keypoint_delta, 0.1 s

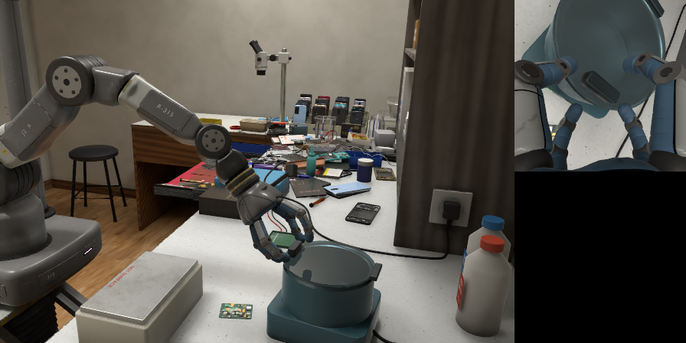R 66 348 693, 62 72 -29, -43 1 -90, 60, tips 0 -37 123, 37 0 123, 0 37 123, -37 0 123. Camera 487, 0 29 96, 100 -2 0

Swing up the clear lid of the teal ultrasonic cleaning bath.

R499500500499501496503501504t500501500i499500500m500499500r501500500
